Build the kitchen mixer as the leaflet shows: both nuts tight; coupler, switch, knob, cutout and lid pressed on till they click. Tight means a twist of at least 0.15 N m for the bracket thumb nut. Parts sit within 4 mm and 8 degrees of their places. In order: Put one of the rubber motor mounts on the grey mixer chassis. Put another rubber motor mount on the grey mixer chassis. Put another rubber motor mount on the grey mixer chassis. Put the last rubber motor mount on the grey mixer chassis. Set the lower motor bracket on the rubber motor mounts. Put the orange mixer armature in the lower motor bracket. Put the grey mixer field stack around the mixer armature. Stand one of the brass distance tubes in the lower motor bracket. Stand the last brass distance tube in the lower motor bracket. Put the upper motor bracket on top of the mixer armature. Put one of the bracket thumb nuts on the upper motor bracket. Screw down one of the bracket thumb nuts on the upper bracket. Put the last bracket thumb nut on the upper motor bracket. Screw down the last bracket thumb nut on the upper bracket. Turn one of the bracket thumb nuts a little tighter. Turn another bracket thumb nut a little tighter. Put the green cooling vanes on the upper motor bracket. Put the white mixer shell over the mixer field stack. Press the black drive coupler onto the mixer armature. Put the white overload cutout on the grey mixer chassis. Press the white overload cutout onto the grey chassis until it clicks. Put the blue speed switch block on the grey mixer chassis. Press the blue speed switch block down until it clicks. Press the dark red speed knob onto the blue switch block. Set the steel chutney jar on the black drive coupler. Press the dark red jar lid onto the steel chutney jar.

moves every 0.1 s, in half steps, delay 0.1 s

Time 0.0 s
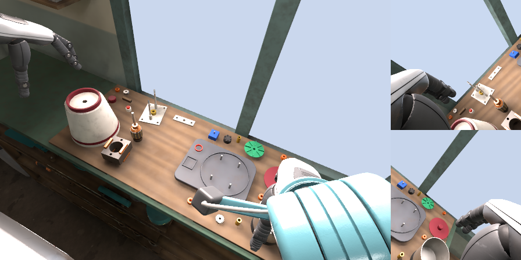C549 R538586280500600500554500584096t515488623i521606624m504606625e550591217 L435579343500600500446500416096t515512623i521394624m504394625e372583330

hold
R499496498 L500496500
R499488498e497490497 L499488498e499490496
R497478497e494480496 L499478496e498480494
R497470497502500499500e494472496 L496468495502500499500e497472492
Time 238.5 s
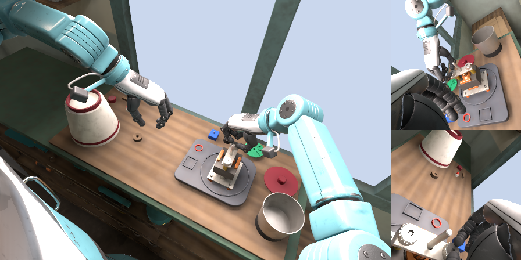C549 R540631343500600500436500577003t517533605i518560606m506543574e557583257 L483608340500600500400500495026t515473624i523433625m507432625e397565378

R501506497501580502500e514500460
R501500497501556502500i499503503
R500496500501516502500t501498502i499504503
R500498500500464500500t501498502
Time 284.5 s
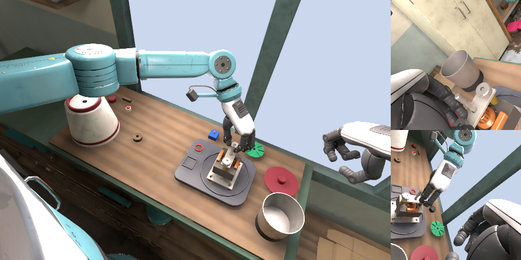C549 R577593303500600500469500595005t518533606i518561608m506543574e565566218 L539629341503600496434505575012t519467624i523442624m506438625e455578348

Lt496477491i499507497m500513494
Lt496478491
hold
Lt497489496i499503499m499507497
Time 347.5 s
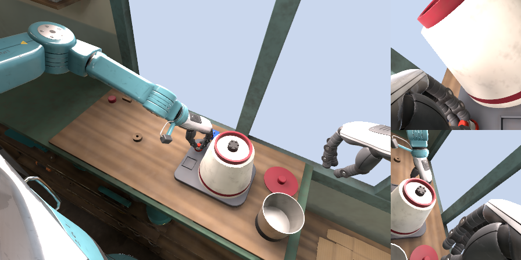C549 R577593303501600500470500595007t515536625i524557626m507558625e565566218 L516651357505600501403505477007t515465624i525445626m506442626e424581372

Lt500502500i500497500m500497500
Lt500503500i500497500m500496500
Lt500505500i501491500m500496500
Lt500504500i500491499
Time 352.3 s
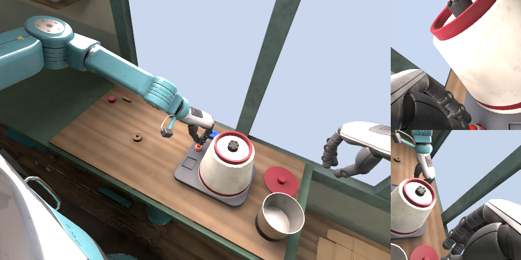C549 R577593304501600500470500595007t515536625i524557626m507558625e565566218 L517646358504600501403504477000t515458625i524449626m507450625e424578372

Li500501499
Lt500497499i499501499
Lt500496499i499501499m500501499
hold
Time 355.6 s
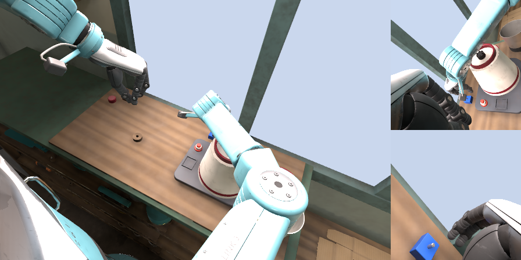C549 R534649372514599497542497591043t515518625i524576626m507576625e537587282 L474593345500600500405500470000t514459624i524452625m506450625e387547375

hold
R492512507
R481530519500502500500
R479542520
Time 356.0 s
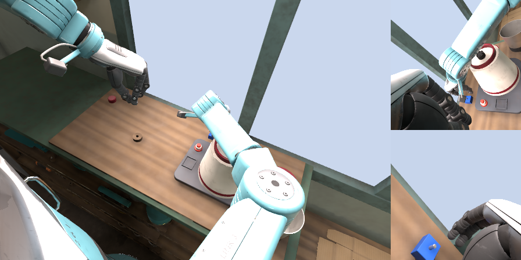C549 R533651373514599496543497590043t515518625i524576626m507576625e537588283 L474593345500600500405500470000t514459624i524452625m506450625e387547375

R487540513
R497528503
R500512500
hold
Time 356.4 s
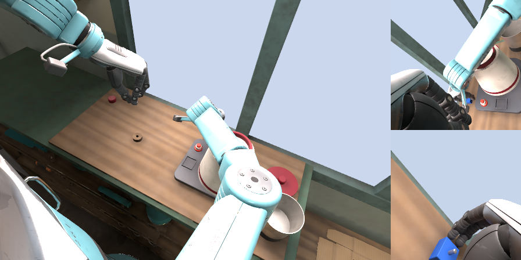C549 R531658375514599496544497590043t515518625i524576626m507576625e530592286 L474593345500600500405500470000t514459624i524452625m506450625e387547375

hold
Rt500505500i500496500m500496500
Rt500506500i500494500m500495500
Rt500506500i500494500m500495500
Rt500505500i500494500m500495500
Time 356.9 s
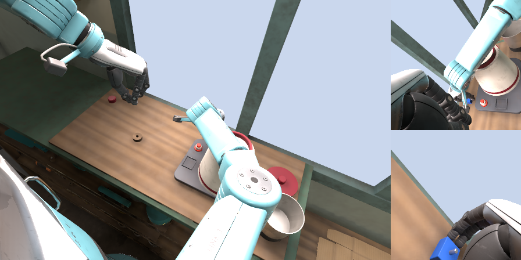C549 R531658375514599496544497590036t515521625i524572626m507573625e530592286 L474593345500600500405500470000t514459624i524452625m506450625e387547375

Rt500500499i500497500m500495500
Rt500504499i500497499m500498499
Rt501513497i499494498m500496498
Rt502522495i499491498m499493497
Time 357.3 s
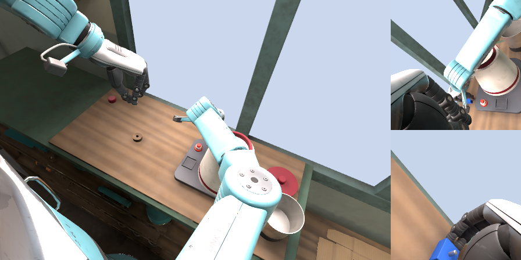C549 R531658375514599496544497590032t515522624i524569626m507569626e530592286 L474593345500600500405500470000t514459624i524452625m506450625e387547375

R500498500t502523494i498490498m499492497
R500486500i498489497m499491497
R496470495m500490497
R490450482i499488497
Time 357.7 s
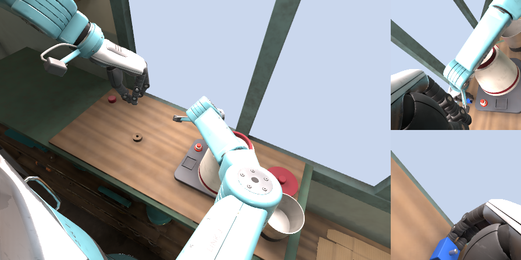C549 R531657375514599496544497590029t515525624i523569626m506569625e531592286 L474593345500600500405500470000t514459624i524452625m506450625e387547375

R482438464e543466477
R466442442501502502500e551468468
R454460425
R444484415
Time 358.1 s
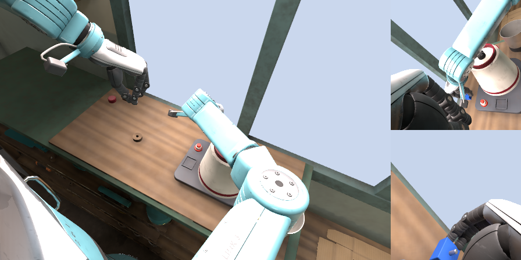C549 R526646368514599497544497590029t515525624i524568626m507569625e539586281 L474593345500600500405500470000t514459624i524452625m506450625e387547375

R442500414
R443514418497502499500e516512478
R451522428e508514485
R464528449e501518491
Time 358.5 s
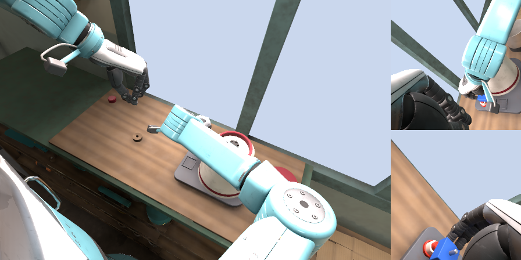C549 R515645351514599497545496589029t515525624i524568626m507569625e545587275 L474593345500600500405500470000t514459624i524452625m506450625e387547375

R477530470e498518494 Li501497501
R489520487
hold
Li500499500
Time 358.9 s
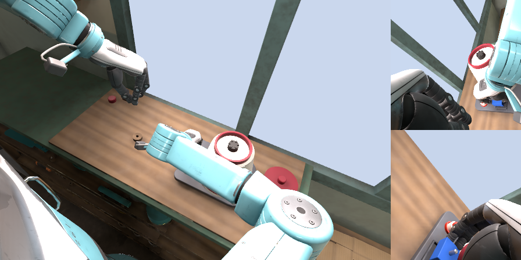C549 R510650343514599496545497589029t515525624i524568626m507569625e545590273 L474593345500600500405500470000t514459624i524451625m506450625e387547375

R500500500
hold
R500502500
R497504499501498502500
R497506499 Li501498500
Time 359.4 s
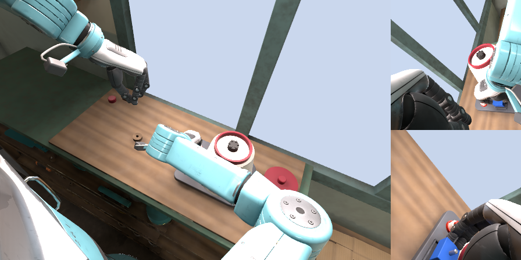C549 R509650343514599496545497589029t515525624i524568626m507569625e545591273 L474593345500600500405500470000t514459624i524452625m506450625e387547375

R500506500
R500506500
R500508500
R500508500
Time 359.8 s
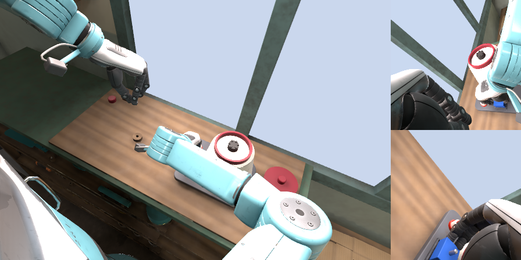C549 R509652343513599496545497590029t515525624i524568626m507569625e545591273 L474593345500600500405500470000t514459624i524452625m506450625e387547375

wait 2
Rt502520494i499489497m499491497
Rt501510498i499495499m500496499
Rt500499500i499500500m501500500
Ri500501500m500501500
Rt500499500i500502500m500502500
Rt500499500i500502500m500502500
Rt500497500i500503500m500503500
